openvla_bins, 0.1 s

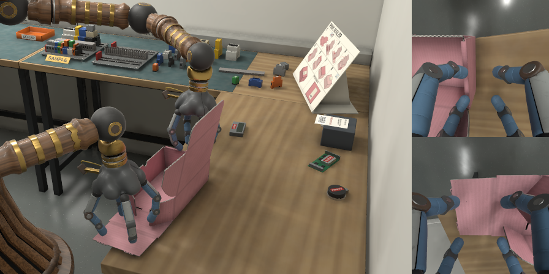R -204 222 1244, 8 89 44, 94 -22 27, 104, tips 0 -62 179, 61 0 179, 0 62 179, -63 0 179. L -40 24 1520, -9 93 35, -36 -36 86, 67, tips 0 43 179, 43 -1 178, 0 -43 179, -44 1 179. Base. Camera 1707, 2 -87 -49

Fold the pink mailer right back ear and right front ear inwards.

132 125 133 128 128 128 125 128 129 128 127 128 128 128 127 128 129 128 128 128 128 128 128 128 128 88 128 128 128 129 128 128 128 128 128 128 128 128 128 128 128
